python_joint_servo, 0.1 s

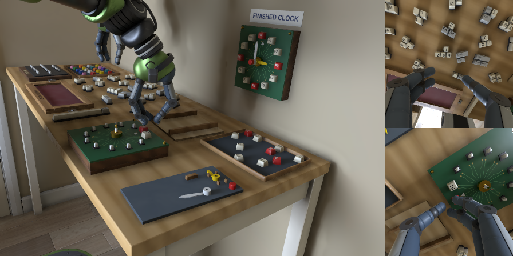R joints -27 -26 104 -35 -57 -114, 307 -160 888, -4 2 -100, -90 43 5, 6, tips 0 -14 144, 12 15 146, -12 2 143. L joints 22 -13 104 40 -95 86, 377 261 955, 0 -1 -100, 26 -97 1, 50, tips 0 34 145, 12 -34 146, -12 -33 147. Torso joints 837. Base. Camera -10 -746 1129, 56 74 -37, 81 -58 6
right.servo_j([-0.463, -0.462, 1.811, -0.603, -1.000, -1.989])
right.gripper.move(0.006)
right.move_thumb(0.000, -0.014, 0.144)
right.move_index(0.012, 0.015, 0.146)
right.move_middle(-0.012, 0.002, 0.143)
left.servo_j([0.379, -0.220, 1.821, 0.704, -1.666, 1.502])
left.gripper.move(0.050)
left.move_thumb(0.000, 0.034, 0.145)
left.move_index(0.012, -0.034, 0.146)
left.move_middle(-0.012, -0.033, 0.147)
torso.move(0.837)
base.move(0.000, 0.000, 0.000)

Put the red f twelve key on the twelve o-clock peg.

right.servo_j([-0.224, -0.387, 1.791, -0.566, -0.996, -2.110])
right.gripper.move(0.027)
right.move_thumb(0.000, -0.023, 0.145)
right.move_index(0.012, 0.023, 0.146)
right.move_middle(-0.012, 0.020, 0.146)
left.servo_j([0.378, -0.219, 1.819, 0.703, -1.666, 1.502])
left.move_middle(-0.012, -0.034, 0.147)
